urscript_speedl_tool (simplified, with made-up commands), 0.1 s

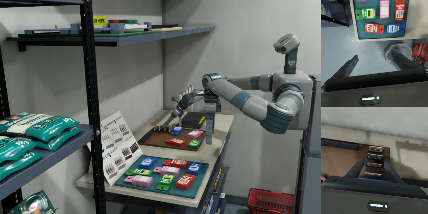R 27 729 2184, -61 77 21, 33 0 94, 76. L 224 521 1380, 0 100 0, 24 0 97, 128. Base. Camera 788, 0 26 96, 100 2 0

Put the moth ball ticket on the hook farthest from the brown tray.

right: speedl(in_tool([-0.004, -0.001, 0.019, 0.00, 0.00, 0.00]), a=5)
right: rq_move(104)
left: speedl(in_tool([0.000, 0.000, 0.000, 0.00, 0.00, 0.00]), a=5)
left: rq_move(0)
set_base([0.000, 0.000, 0.00])
